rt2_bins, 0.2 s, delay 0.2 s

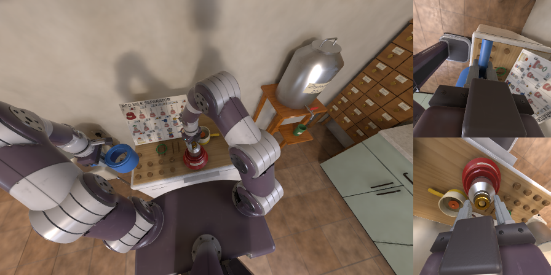R 401 -25 218, -1 0 -100, -61 79 1, 52. L 351 390 288, 0 0 -100, 100 1 0, 18. Base. Camera 10 -13 887, 52 -12 -84, -22 -98 0

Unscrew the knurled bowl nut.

0 128 128 128 128 128 128 114 128 128 128 128 128 128 255 128 128 128
